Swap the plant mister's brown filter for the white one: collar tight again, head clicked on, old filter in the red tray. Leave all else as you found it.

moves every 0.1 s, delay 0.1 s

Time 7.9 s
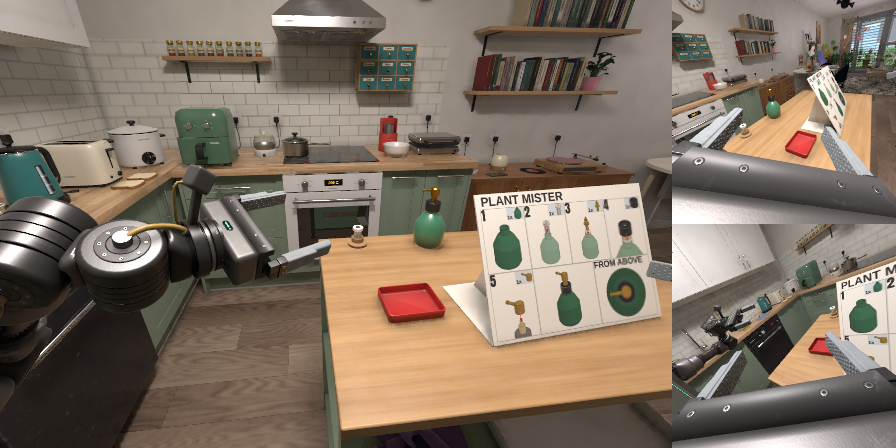C526 R587549312424507564564523573110e649601242 L488546347576507565559534427110e388579314 E499526

hold
R500498500 L500498500
R500495500e500495500 L500495500e500495500
R500490500e500490500 L500490500e500490500
R500484500e499485500 L500484500e500485500
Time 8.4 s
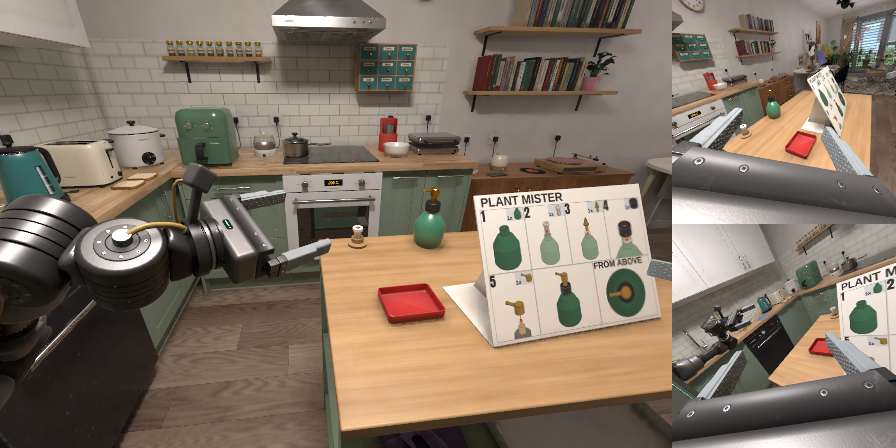C526 R587549312424507564564523573110e649600242 L488546347576507565559534427110e388578314 E499526

R500480499e500480500 L499480499e500480500
R500475499e501476500 L500475499e500475501
R499473500e502473500 L500473500e500472501
R499473500e502473501 L500473500e500473501
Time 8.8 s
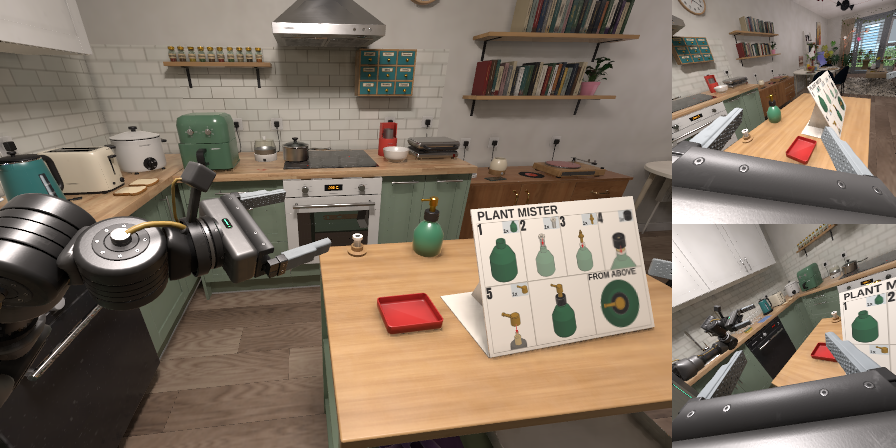C526 R587547312424507564564523573110e650599242 L488545347576507565559534427110e388577314 E499526

R500478500e500478500 L500478500e500478500
R500478500e500478500 L500478500e500478500
R500479500e499479500 L500478500e500479500
R500478500e500478500 L500478499e500478500
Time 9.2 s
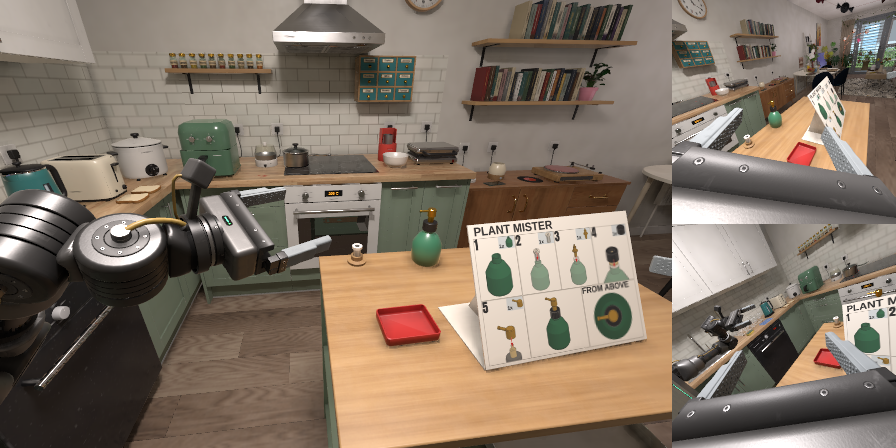C526 R587547312424507564564523573110e650599243 L488545347576507565559534427110e388577314 E499526

R500477500e500478500 L500477499e500478500
R500476500e500477500 L500476500e500477500
R500476500e500476500 L499476500e500476500
R500478500e500478500 L500478500e500478500
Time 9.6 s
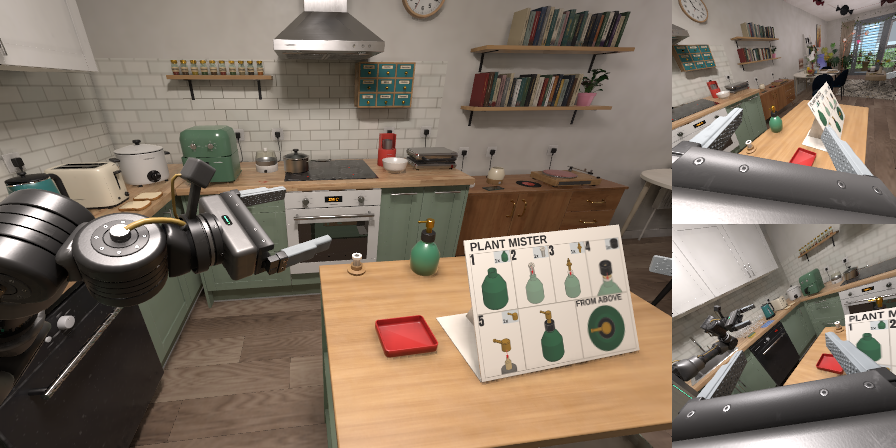C526 R587547312424507564564523573110e650599243 L488545347576507565559534427110e388577314 E499526

R500478500e500478500 L500478500e500478500
R500478500e500478500 L500478500e500478500
R500479500e500479500 L500479500e500479500
R499479499e500479500 L499479500e500479500
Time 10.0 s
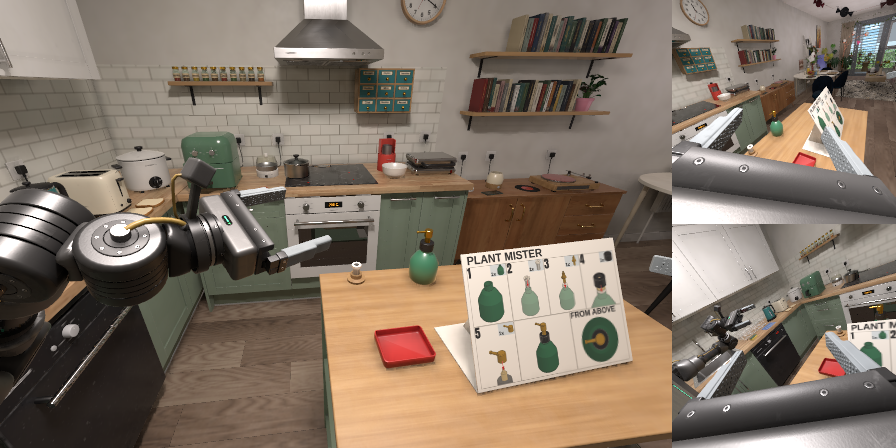C526 R587547312424507564564523573110e650599243 L488545347576507565559534427110e388577314 E499526

R499481499e499481500 L500480500e500481500
R500479500e499480500 L500479500e500480500
R500478500e500478500 L500478499e500478500
R500478500e500478500 L500478499e499478500
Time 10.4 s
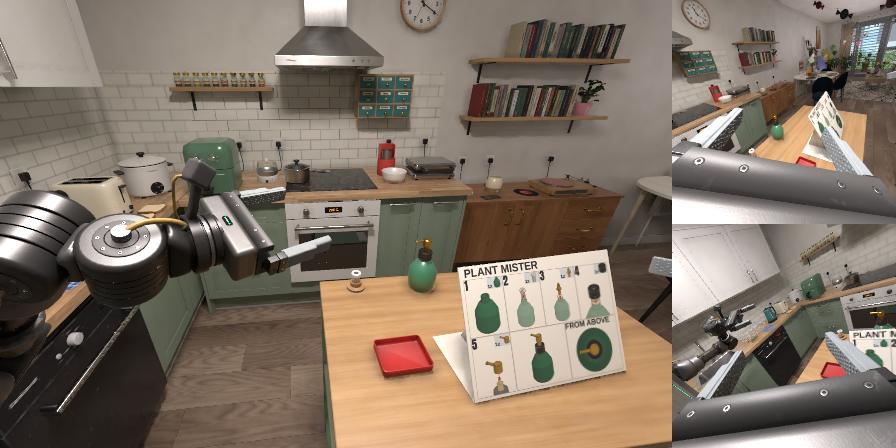C526 R587547312424507564564523573110e650599243 L488545347576507565559534427110e388577314 E499526

R500478500e500478500 L500478500e499478500
R500479500e499479500 L500479500e500480500
R500482500e498482499 L499482500e500483499
R500488500e498488499 L499488500e500489498
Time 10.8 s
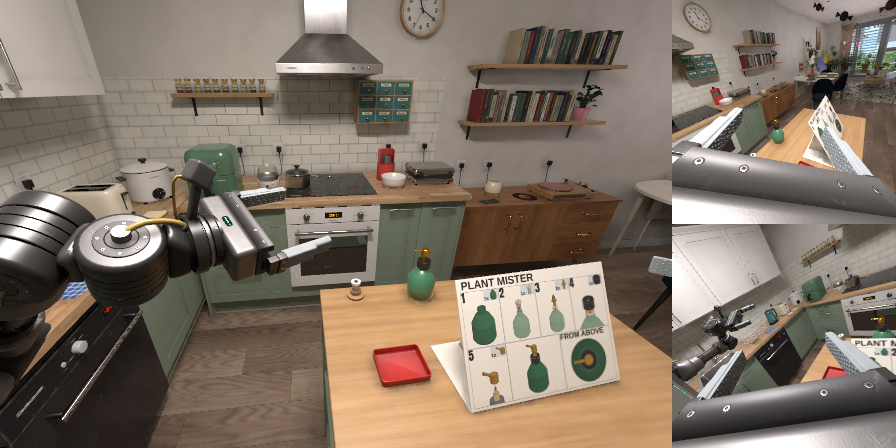C526 R587548312424507564564523573110e649600242 L488546347576507565559534427110e388578314 E499526

R500493500e499493499 L500493500e499494499
hold
hold
hold
R491504512 L498505500497499501500
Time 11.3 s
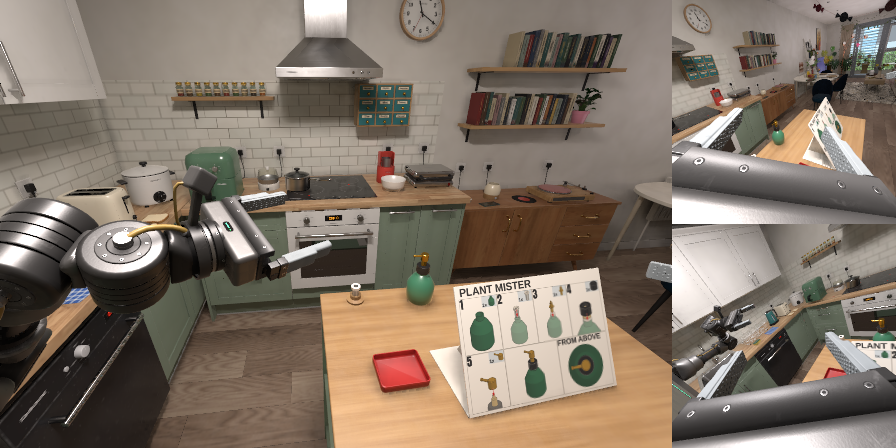C526 R587549312424507564564524573110e649601242 L488547347576507565559534427110e388579314 E499526

R482509525 L497511500494497502500
R474514537 L496514500492497502500
R471517543 L496515501491496502500e494479500
R469519546 L496515500491496503500e493476500
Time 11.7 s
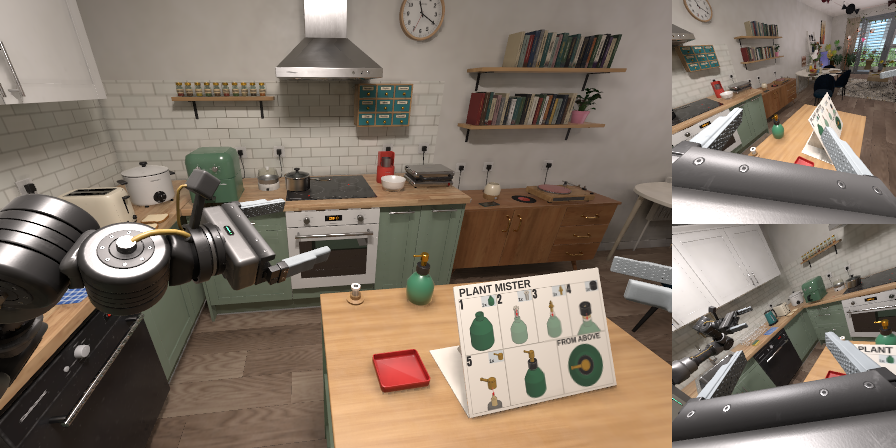C526 R580553323423507564564523574110e649599248 L487551347573514566561529426110e386574314 E499526

R468518544 L496514500492496503500e494476499
R468518537 L496515499492497503500e494480498
R469518529500501500500 L496515499492497503500e494480499
R475516520496503497500 L496514499491497503500e498480500
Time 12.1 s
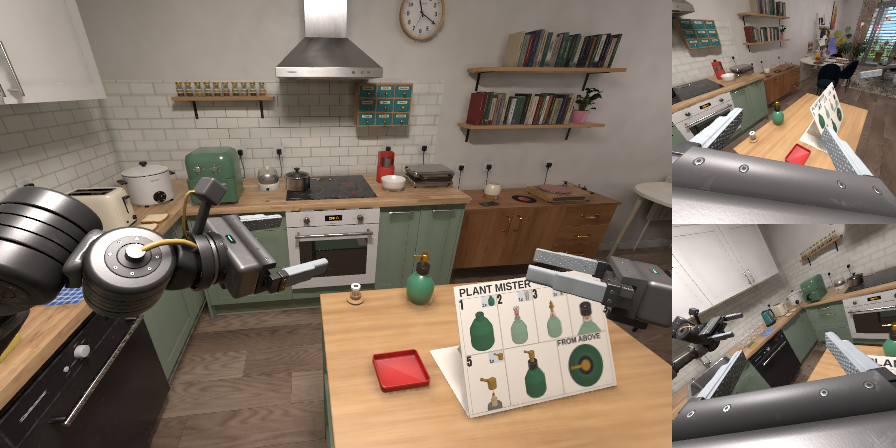C526 R567561339423507564563523574110e645599261 L485557347569524568564523427110e384565313 E499526

R483513512492506493500 L496514499491496502500e499480499
R489510506489508491500 L496514499491496502500e499481499
R491510504488509490500 L496514498492497503500e498482498
R491510504487510489500 L496514499492497503500e500484499
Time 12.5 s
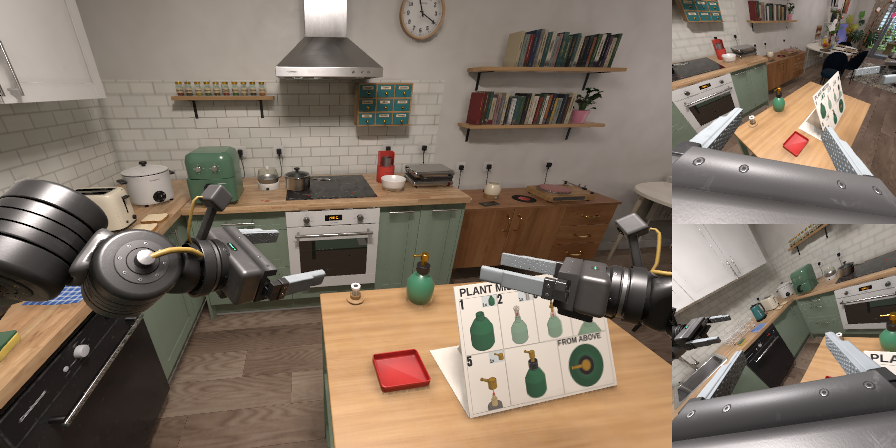C526 R560566345430521568571526565110e644591271 L484563347565535568567516428110e383558313 E499526

R490511505487510488500e492458537 L495515499492497503500e500484499
R490512504487510488500e488454538 L495516499491496503500e500485499
R491511503487509488500e485450536 L495514499491496502500e501485499
R491510500487509488500e484444532 L496514498492496502500e501486499
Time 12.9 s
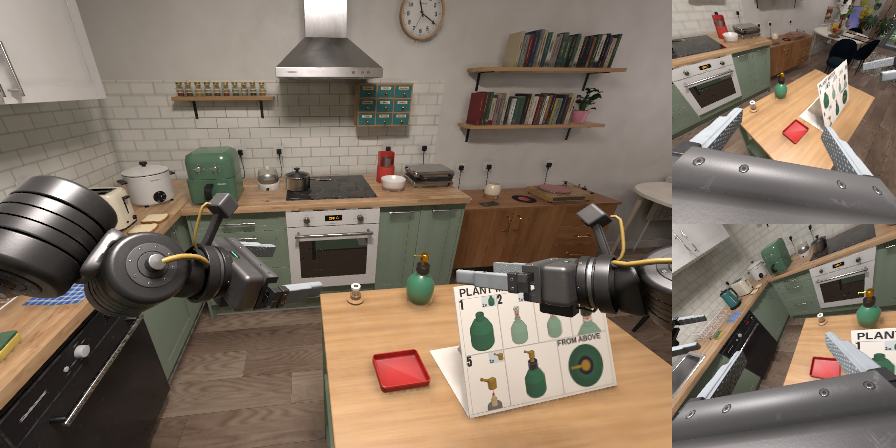C526 R557571346445544571583524550110e640573286 L482569347560545566570511429110e384552312 E499526

R491509499487510488500e484433524 L496514498492497503500e501487499
R490510499487510488500e482427517 L496514498492497503500e502487500
R491511499487510488500e477428514 L495514499491496502500e503489500
R491511498486510488500e470433513 L496513499492496502500e503488501
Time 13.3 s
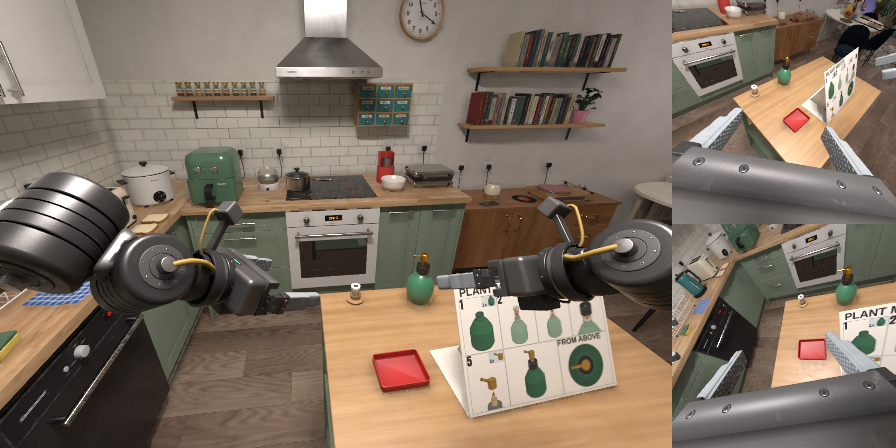C526 R553575347463564567592518534110e633546294 L480575346555555563573506432110e384547312 E499526

R491511497486510488500e465439513 L497513499492497502500e503489499
R491510497487510488500e460446512 L498511498494498502500e502489500
R492510497487509489500e458453511 L498508499495498502500e501491499
R493508497489508490500e462462509 L498505499e500493498
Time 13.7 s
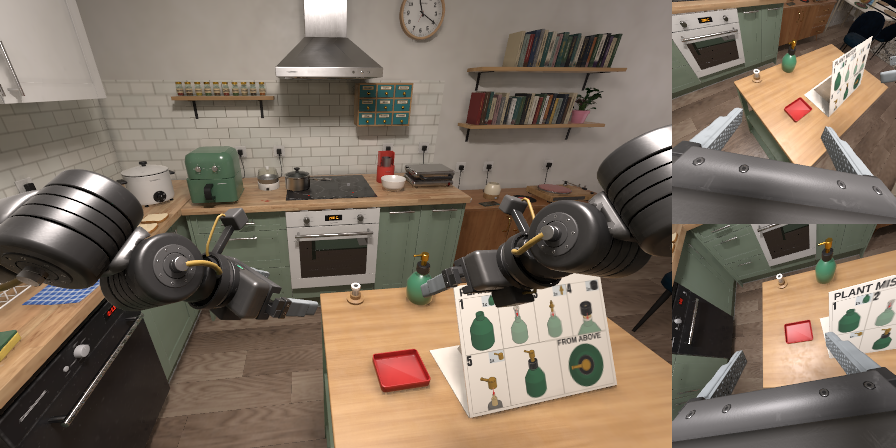C526 R549579346483580558598507518110e618524299 L479580346550562560576501435110e385543312 E499526

R494506497491507492500e468472506 L499503499498499501500e499493498
R496504498495504495500e479483503 L500502499e499494499
R499501499 L500500500499500500500
hold
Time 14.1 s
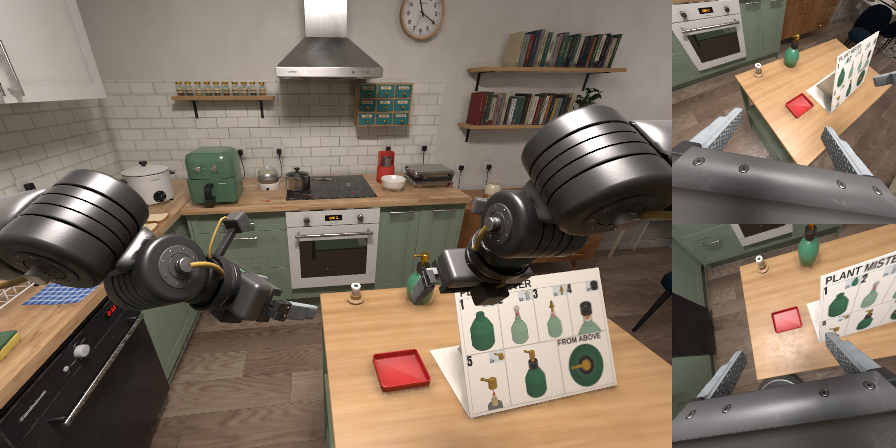C526 R547582345495587550599500510110e609516301 L479581346549564559577500436110e385541311 E499526

L501500500
hold
B500500502
B500500508
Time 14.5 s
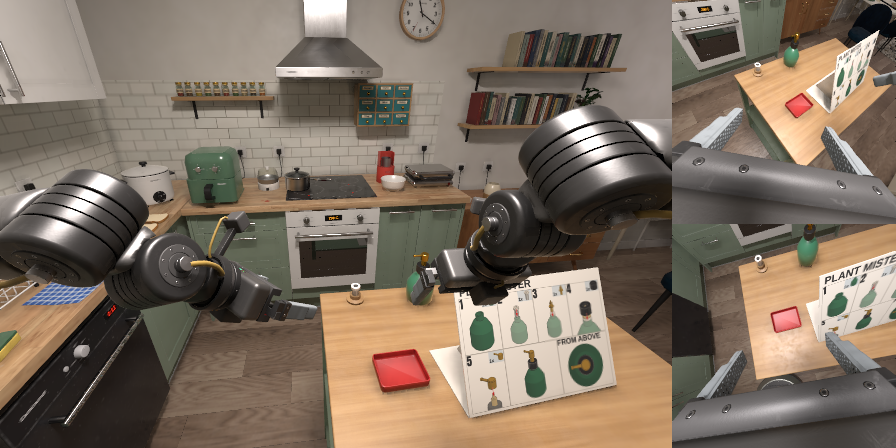C526 R547582345495586550599500510110e609516301 L479581346549564558577500436110e385541311 E499526

B500500517
B500500526
R498500500 L498500499 B500500535
B500500543
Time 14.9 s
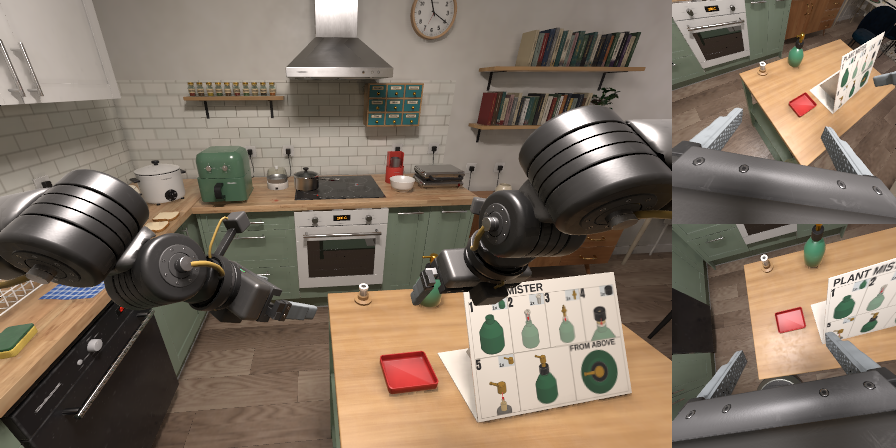C526 R547582345495586550599500510110e607516303 L479581346549564558577500436110e383541309 E499526

B500500551
R498500500 B500500558
L499499500 B500500565
B500500570
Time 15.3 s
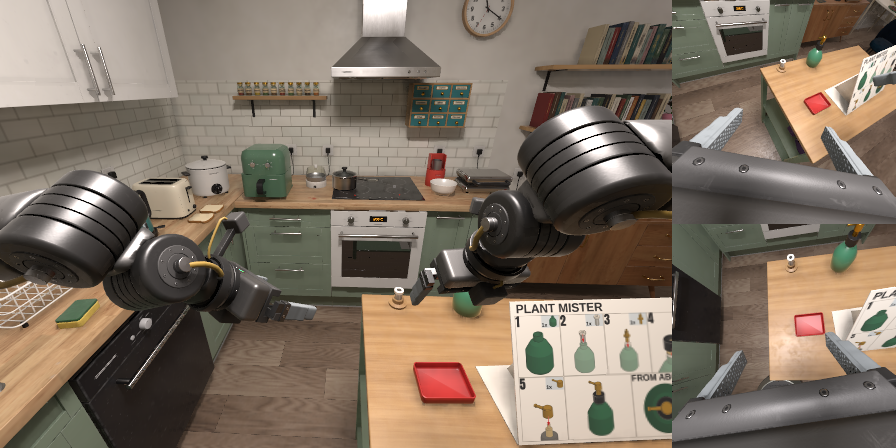C526 R547582345495587550599500510110e606516304 L478581345549564558577500436110e382541308 E499526

B500500576
R499499500 L499500499 B500500580
B500500584
L499500499 B500500586
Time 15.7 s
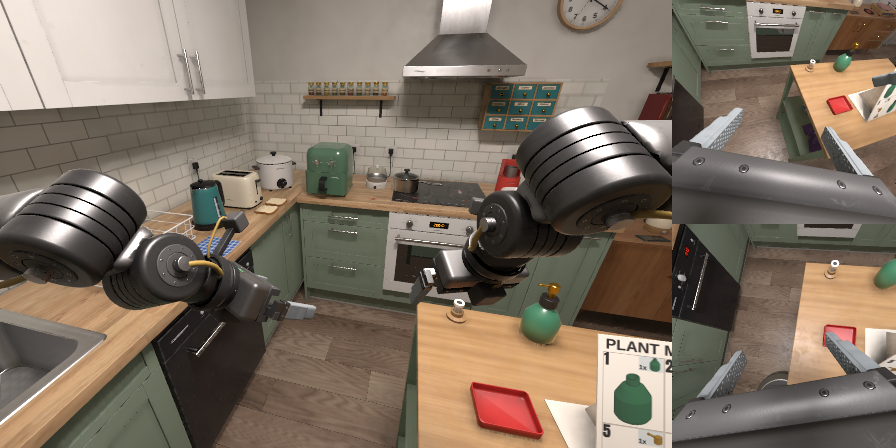C526 R547582345495587550599500510110e606516305 L478581345549564558577500436110e381541307 E499526

B500500588
B500500588
B500500588
B500500586
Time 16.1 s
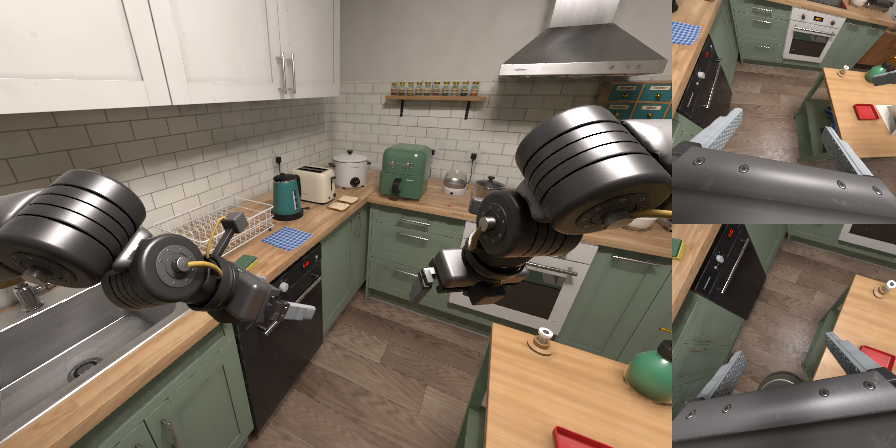C526 R547582345495587550599500510110e606516305 L478581345549564558577500436110e381541307 E499526

B500500583
B500500581
B500500576
B500500572
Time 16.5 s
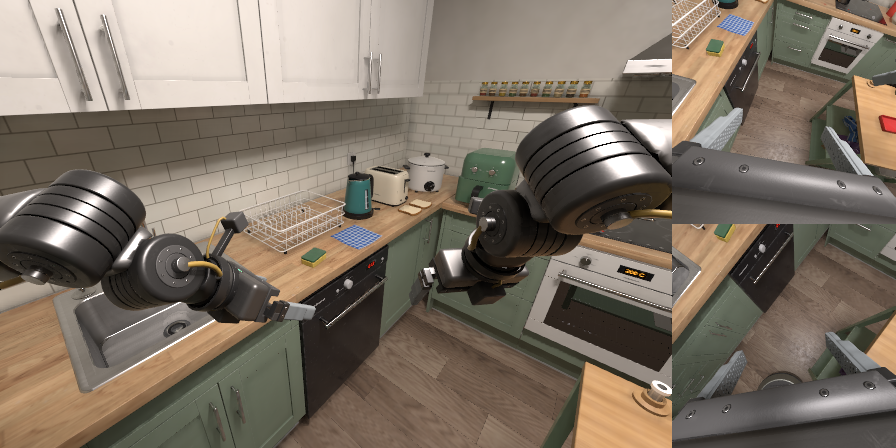C526 R547582345495587550599500510110e606516304 L478581345549564558577500436110e382541307 E499526

B500500564
R501500499 B500500559
B500500551
L502500500 B500500544
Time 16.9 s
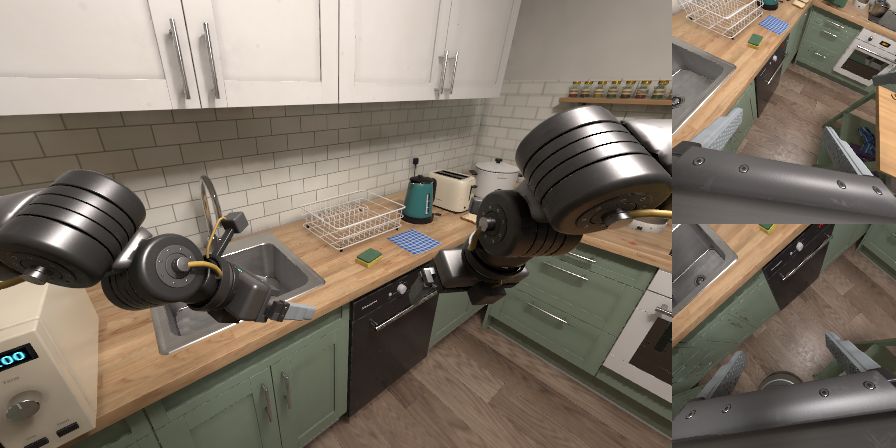C526 R547582345495587550599500510110e607516303 L478581345549564558577500436110e383541309 E499526

B500500535
B500500526
R502500500 B500500517
R503500499 L502500500
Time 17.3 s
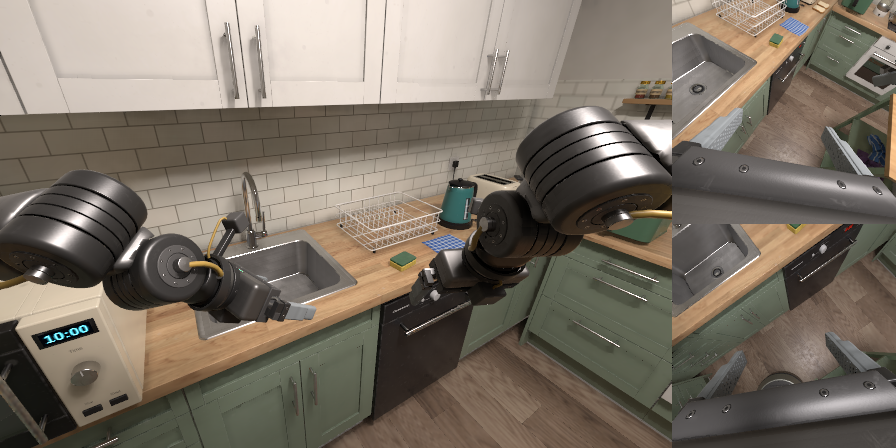C526 R547582345495587550599500510110e609516302 L479581346549564558577500436110e384541310 E499526

hold
hold
hold
hold
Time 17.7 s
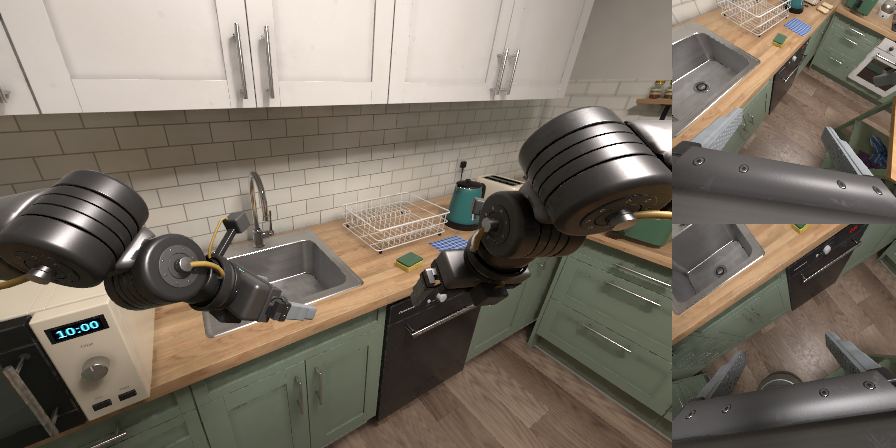C526 R547582345495586550599500510110e609516301 L479581346549564558577500436110e385541311 E499526

hold
hold
B503500498
B508500494
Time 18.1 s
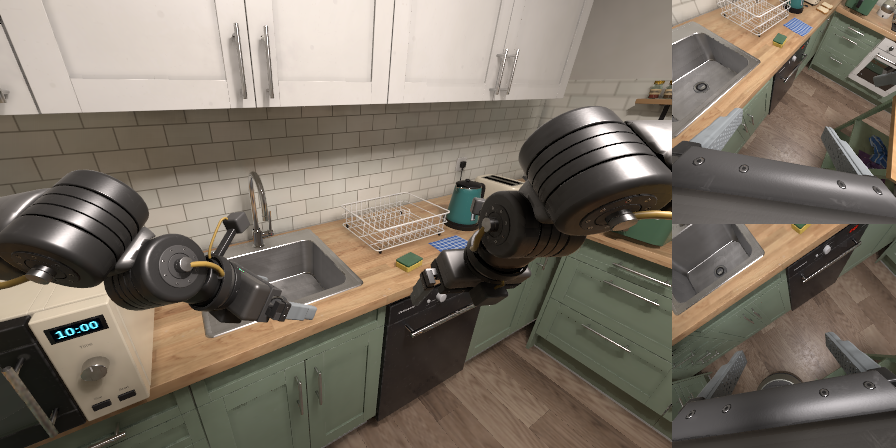C526 R547582345495586550599500510110e609516301 L479581346549564558577500436110e385541311 E499526

B513500490
B517500486
B522500482
B527499478
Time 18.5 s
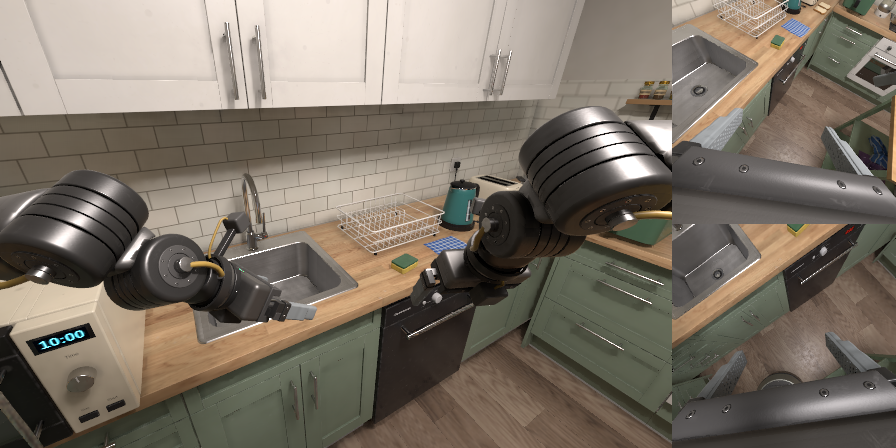C526 R547582345495586550599500510110e610516302 L479581346549564559577500436110e386541313 E499526

R501500500 B531499475
B535499472
B539499470
L501501501 B544499465
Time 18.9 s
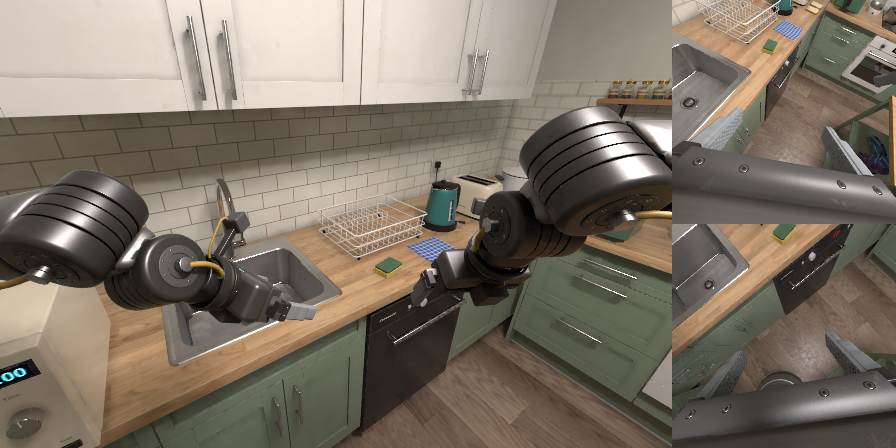C526 R547582345495586550599500510110e610516302 L479581346549564559577500436110e386541315 E499526

B548498462
R501501501 B552498458
B554498457
L502500501 B558498455
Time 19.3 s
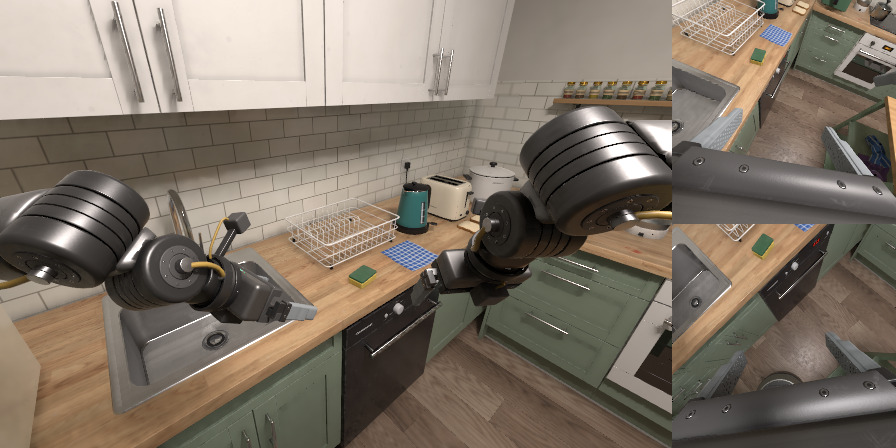C526 R548582345495586550599500510110e611516302 L479582346549564558577500436110e387541316 E499526

B561497451
B564497449
L501500501 B567497447
B570496445
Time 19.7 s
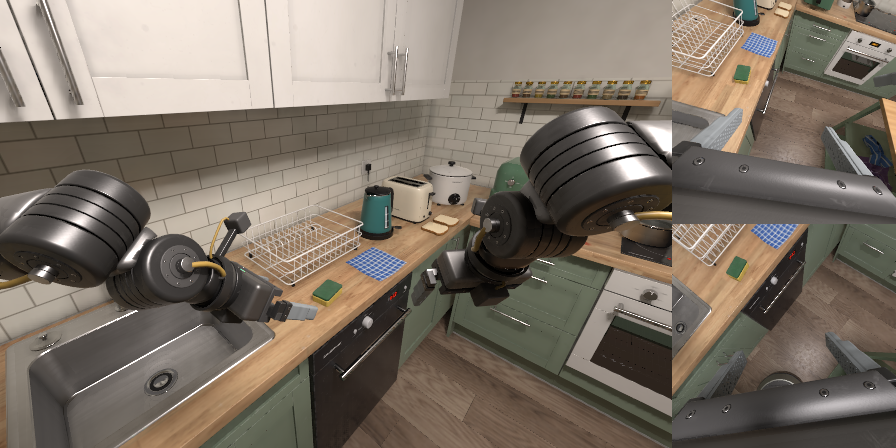C526 R548582345495586550599500510110e611516303 L479582346549564558577500436110e387541317 E499526

B572496442
B573496443
B576496442
R501500500 B576495440
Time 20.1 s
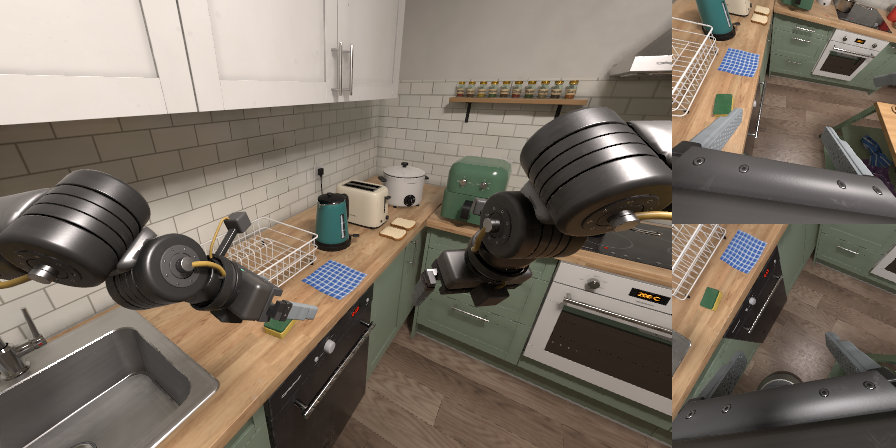C526 R548582345495586550599500510110e611516303 L479581346549564558577500436110e388541318 E499526

B577495439
B579495437
B579495439
B580495438
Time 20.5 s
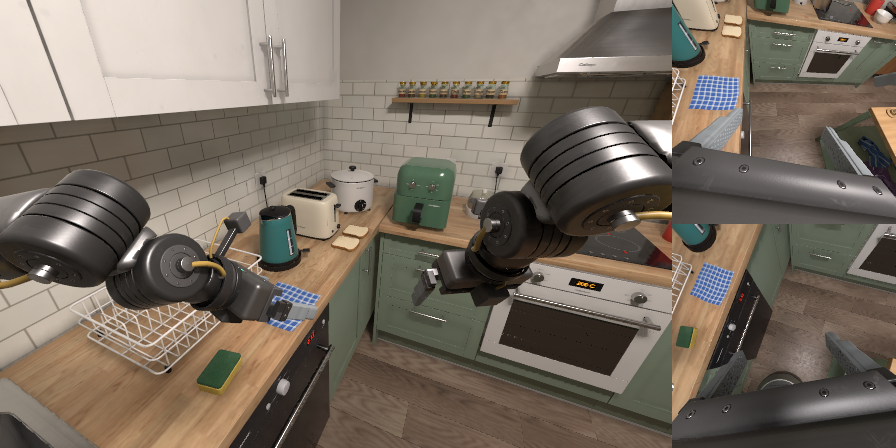C526 R548582345495586550599500510110e612516302 L479581346549564558577500436110e388541318 E499526

B580495438
B579495439
B579495438
B579495439
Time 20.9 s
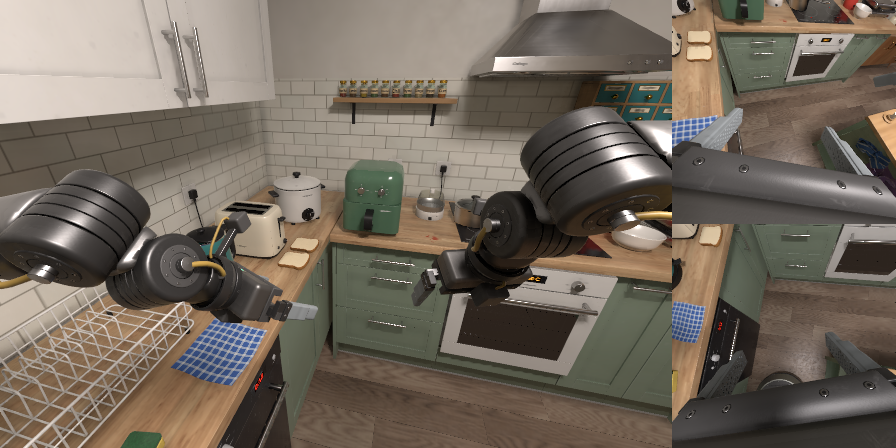C526 R548582345495587550599500510110e612516302 L479582346549564558577500436110e388541318 E499526

R502500500 B577495440
B576495440
B574495442
B571496445
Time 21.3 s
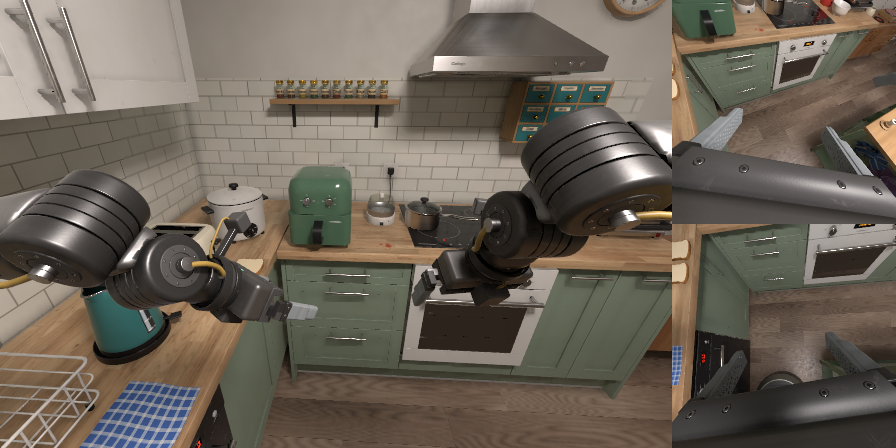C526 R548582345495587550599500510110e612516302 L479582346549564558577500436110e388541317 E499526

B570496447
R500499498 B568496448
B565496450
B562497454
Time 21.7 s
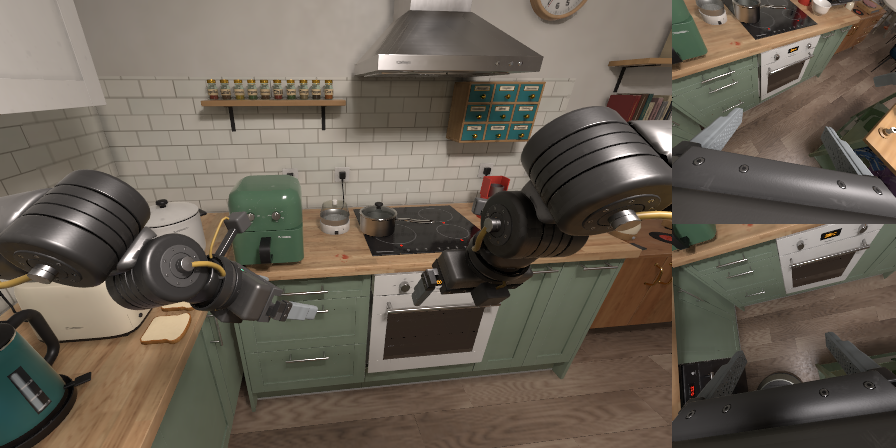C526 R548582345495586550599500510110e611516302 L479581346549564558577500436110e387541317 E499526

B558497457
B556498459
B552498461
B548498466
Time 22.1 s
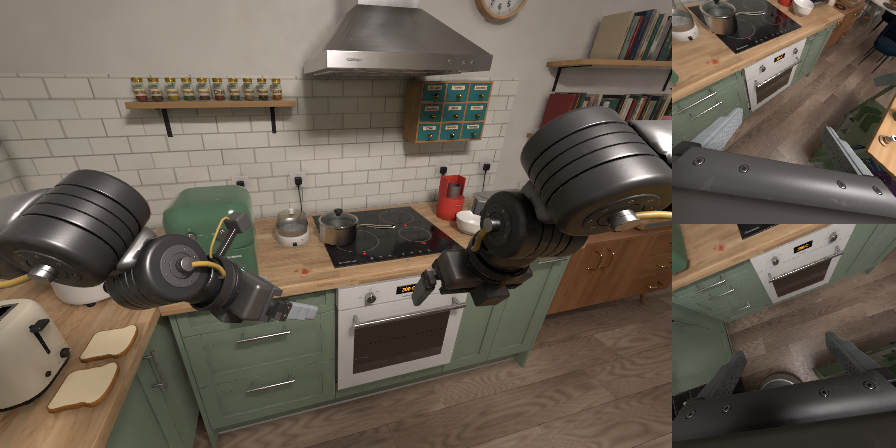C526 R548582345495587550599500510110e611516302 L479581346549564558577500436110e386541315 E499526

B544498467
L500499498 B541499471
B536499475
R499499499 B531499478
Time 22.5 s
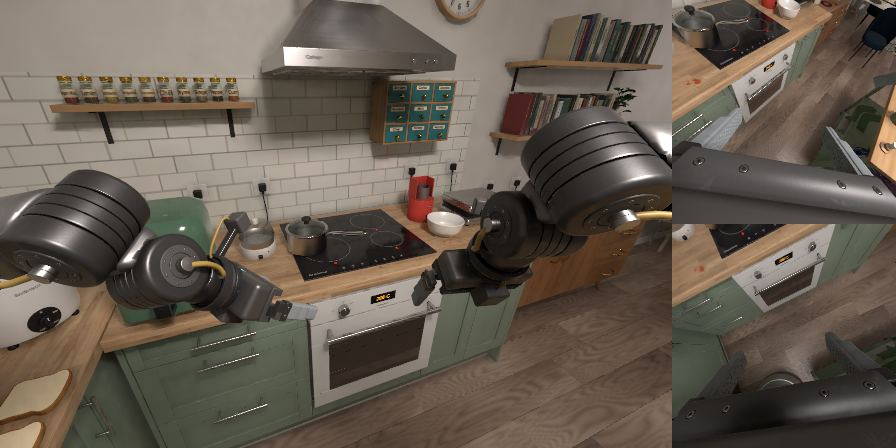C526 R548582345495587550599500510110e610516301 L479582346549565558577500436110e386541314 E499526

B527499481
B523500485
L499499498 B518500489
R499500499 B513500491
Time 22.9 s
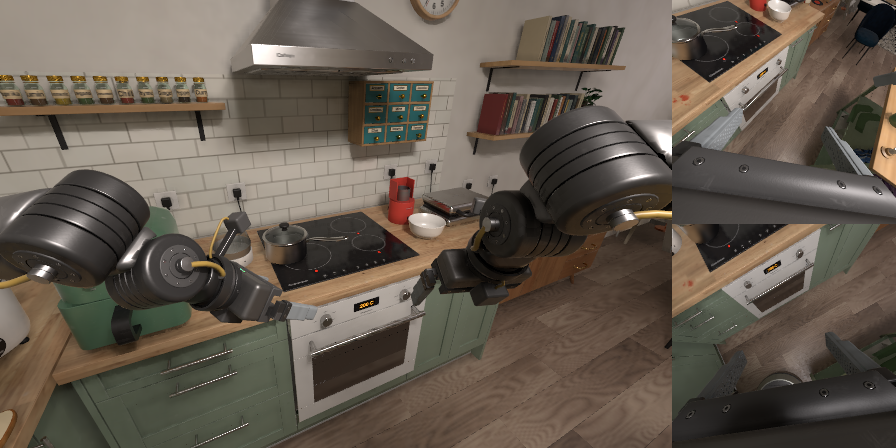C526 R547582345495587550599500510110e609516301 L479582346549565558577500436110e385541312 E499526

B509500492
hold
hold
hold
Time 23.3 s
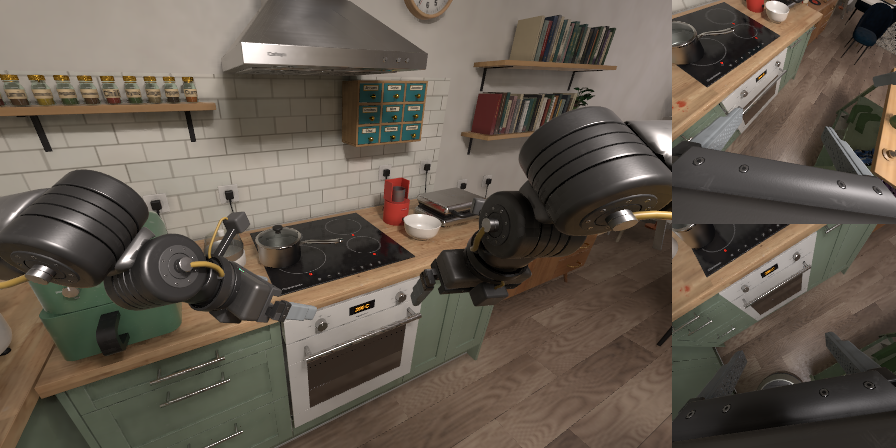C526 R547582345495587550599500510110e609516301 L479582345549565558577500436110e385541311 E499526

hold
hold
hold
hold
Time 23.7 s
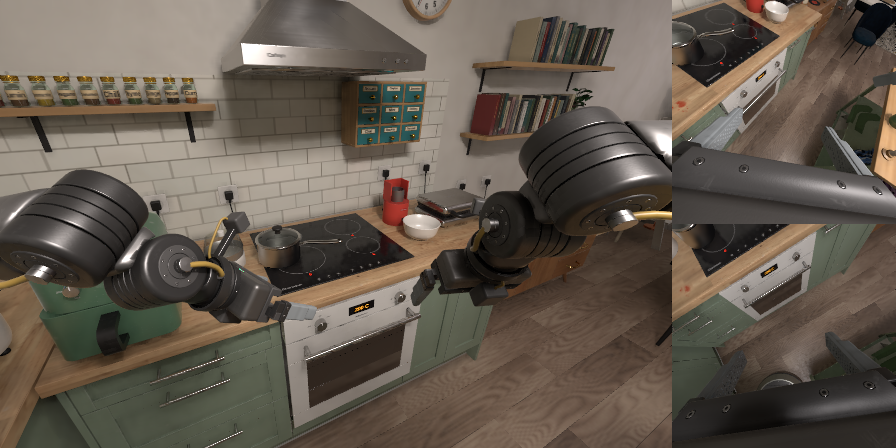C526 R547582345495586550599500510110e609516301 L479581346549564558577500436110e385541311 E499526

L500500500
hold
hold
hold
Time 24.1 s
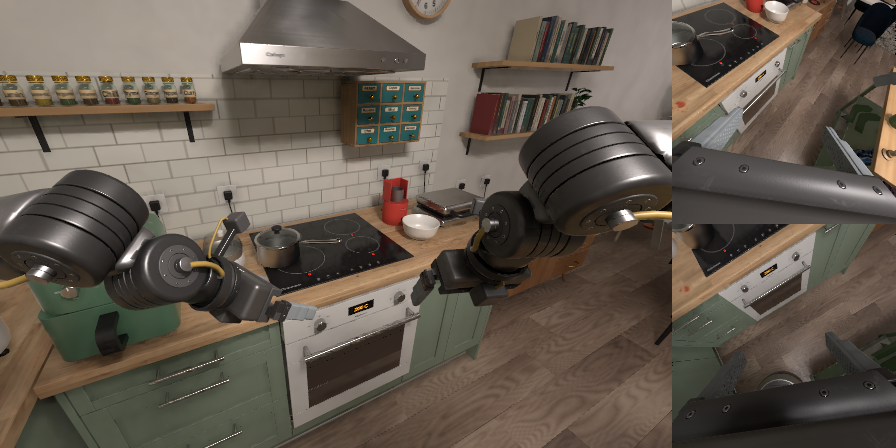C526 R547582345495586550599500510110e609516301 L479581346549564558577500436110e385541311 E499526

B500500499
B501500493
B501500483
B502500472
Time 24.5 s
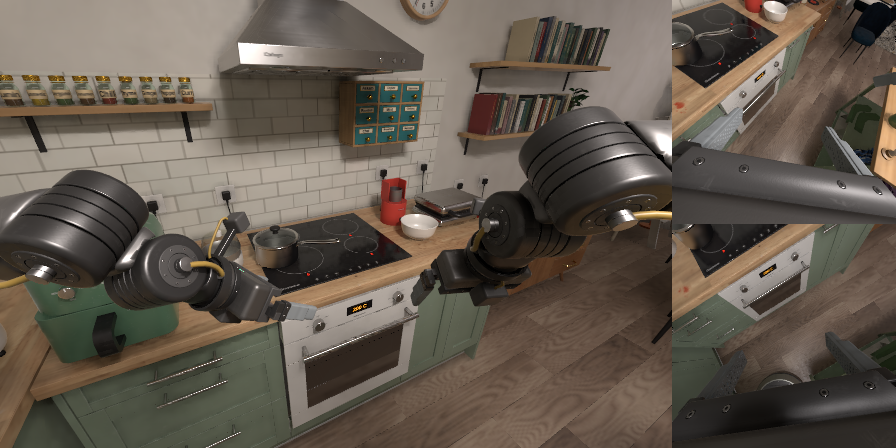C526 R547582345495586550599500510110e610516301 L479581346549564558577500436110e385541311 E499526

R502500500 L502500500 B503500462
R503500500 L503500500 B504500452
B504500444
B504500436
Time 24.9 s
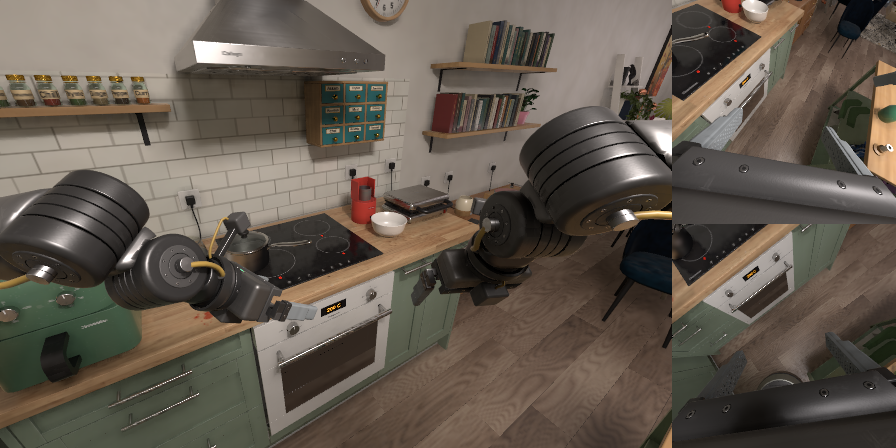C526 R548582345495587550599500510110e610516301 L479582346549564558577500436110e385541311 E499526

R501500499 B505500430
L501499499 B505500425
R501500499 B506499420
B506499416
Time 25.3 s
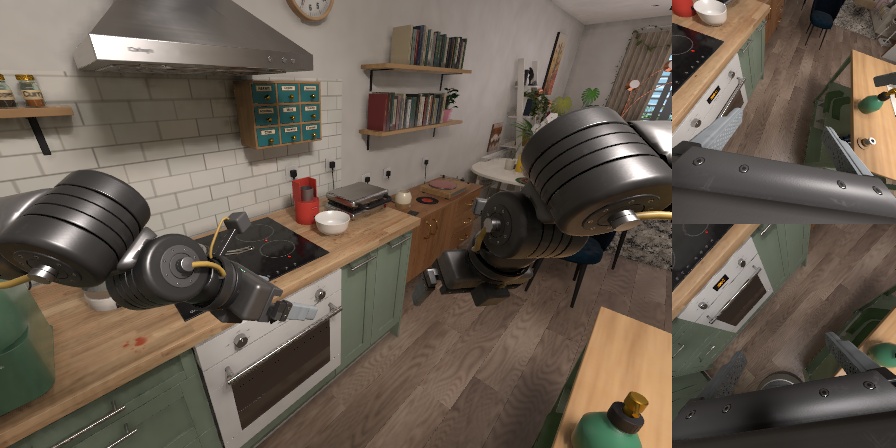C526 R548582345495586550599500510110e610516301 L479581346549564558577500436110e385541311 E499526

B506499415
L501500500 B506499414
R500499498 B506499414
B506499417
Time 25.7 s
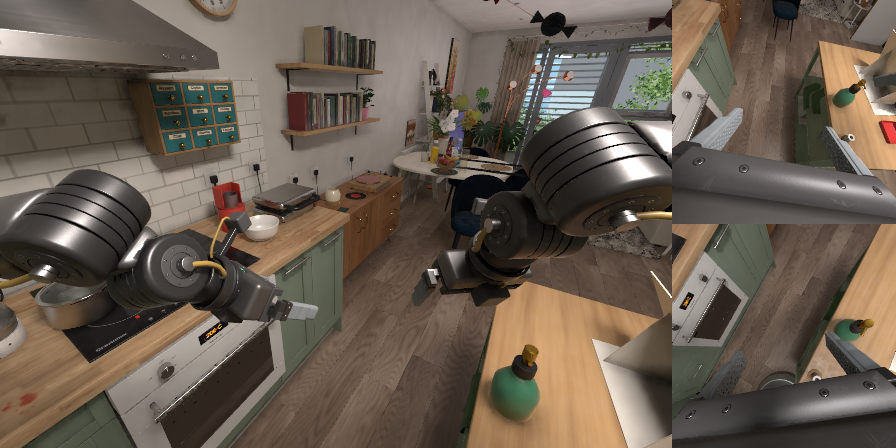C526 R548582345495587550599500510110e610516301 L479582346549564558577500436110e385541311 E499526

B505499422
B505499426
B504499431
B504499438
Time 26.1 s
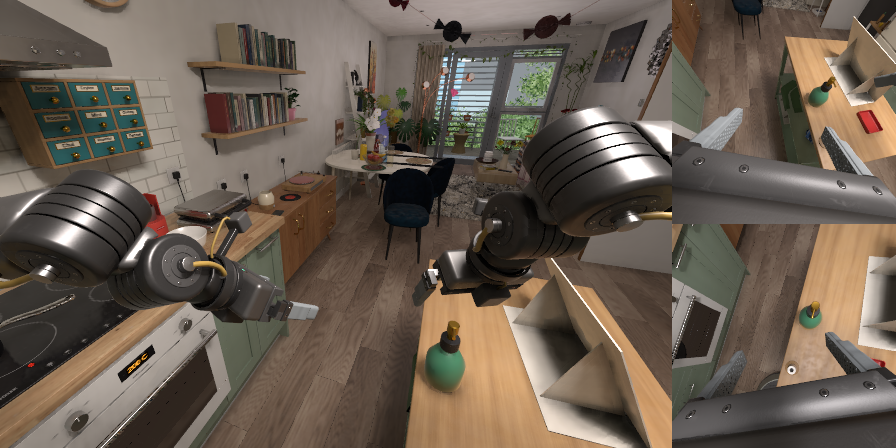C526 R548582345495586550599500510110e610516301 L479582346549564558577500436110e385541311 E499526

R499500500 L499499499 B504499448
B503499456
B502499466
R498499500 B501499476
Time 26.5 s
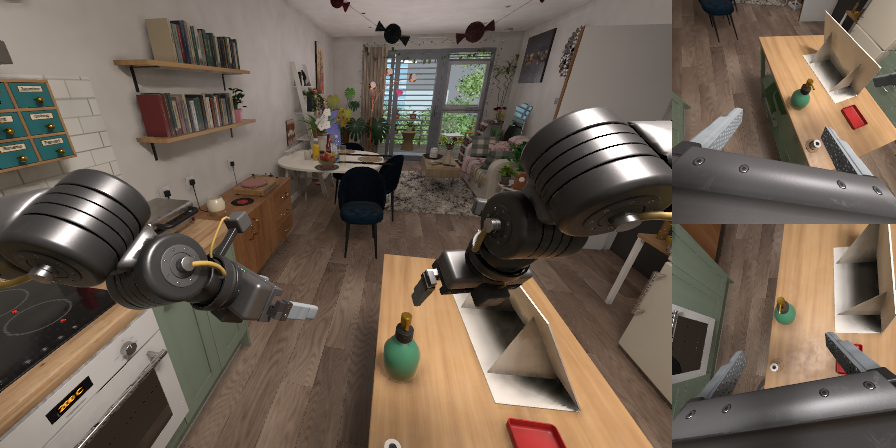C526 R548582345495587550599500510110e609516301 L479581346549565558577500436110e385541311 E499526

L498500499 B501500486
R498499500 L498500499
R498500500
hold
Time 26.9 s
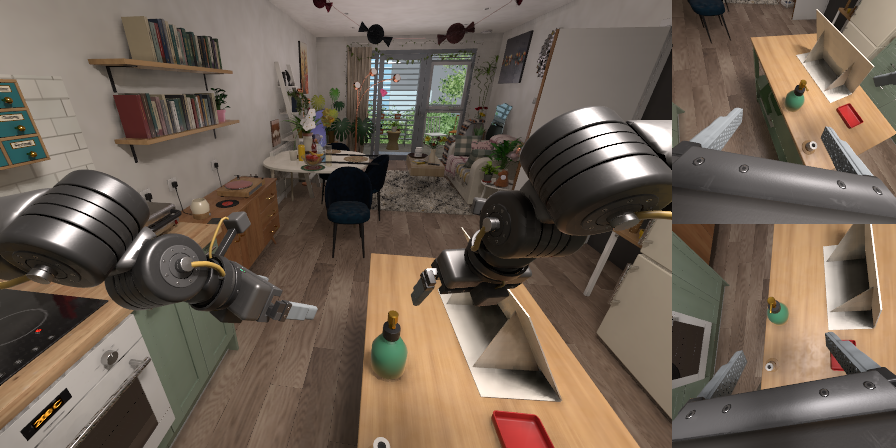C526 R547582345495586550599500510110e609516301 L479581346549564558577500436110e385541311 E499526

L499500500
hold
hold
hold
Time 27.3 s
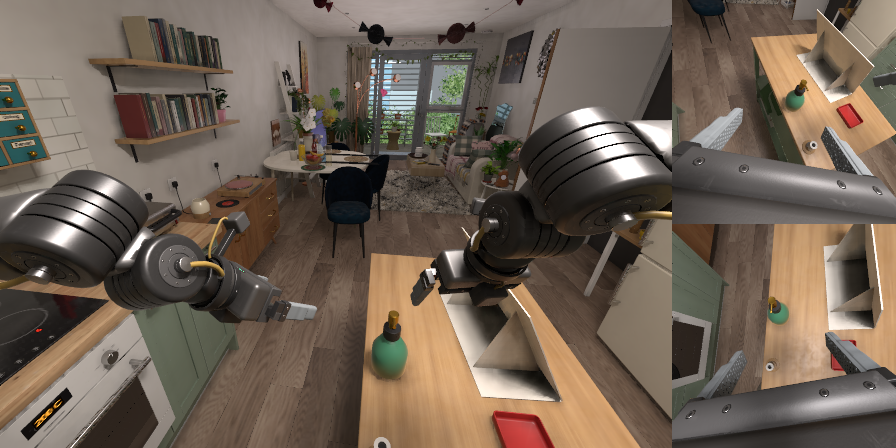C526 R547582345495586550599500510110e609516301 L479581346549564558577500436110e385541311 E499526

hold
E499501
E487517
E464545
E438577
E421597
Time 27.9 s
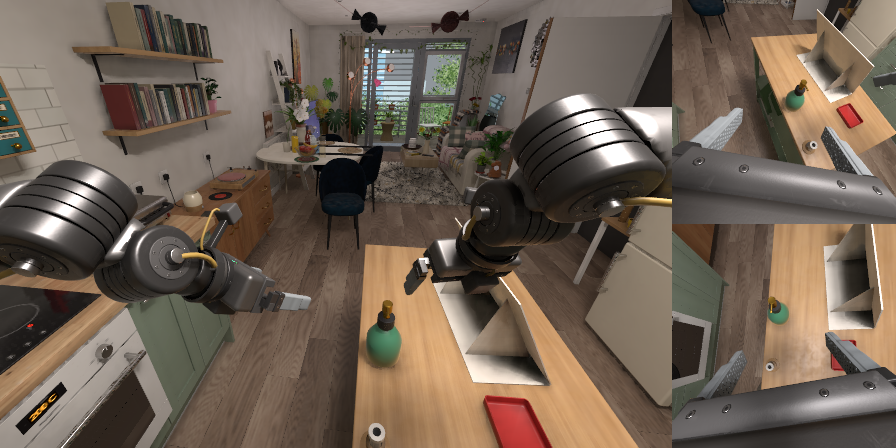C531 R539580349491586549598500518110e603514309 L470579344545564562581500441110e379539303 E495531

E421598
E439576
hold
hold
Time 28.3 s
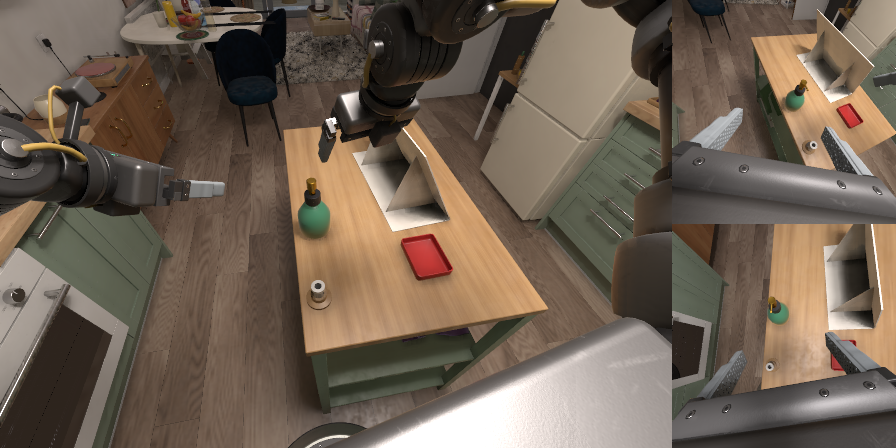C553 R501572358477586545589500546110e574506340 L437571334525564572595500468110e362531267 E478552

hold
hold
hold
hold
hold
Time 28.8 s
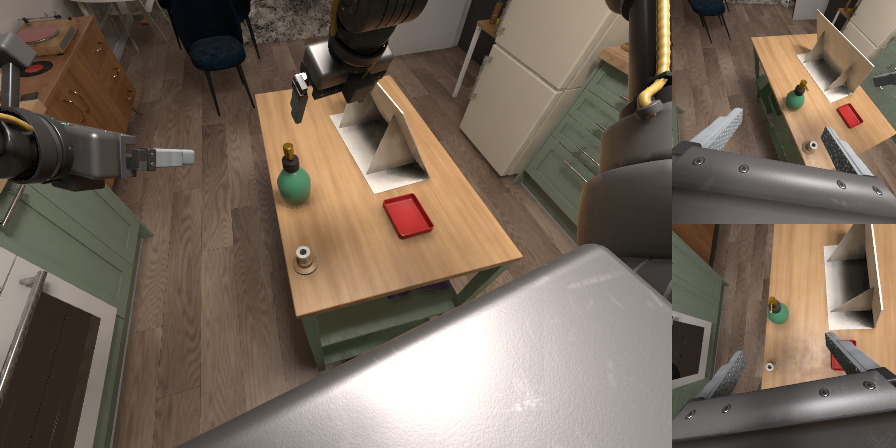C555 R496571359475586544587500549110e571505343 L433571332522564573596500471110e361531263 E476555

R494504507e496499500 L504512507502501499500
R488509514499499499500e491497500 L509526515505503498500
R481513522498499498500e485496500 L512539523507505497500
R477516527497499498500e481494499 L513544527508506496500
